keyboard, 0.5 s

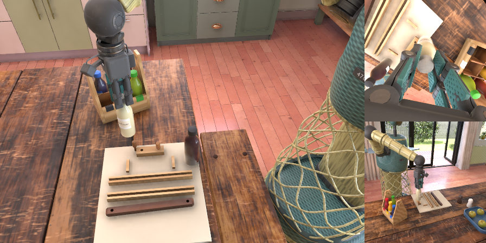R -168 506 591, 0 100 0, -46 0 89, 24. Camera 741, 0 71 70, 100 0 0

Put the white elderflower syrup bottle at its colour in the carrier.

> a31 r17 w110 x4
